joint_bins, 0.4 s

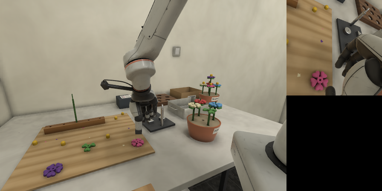R joints 9 18 130 -69 37 103, 500 -153 73, -7 10 -99, 33 -94 -12, 31, tips 23 30 158, 23 103 159, 9 62 105, -14 57 94, -30 56 85. Torso joints 582. Base. Camera 290 298 365, 37 -89 -27, -92 -38 -1

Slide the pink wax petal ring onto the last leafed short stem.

108 142 123 103 162 184 58 128 128 128 128 128 128 128 128 128 128 128 128 128 128 128 128 128 128 128
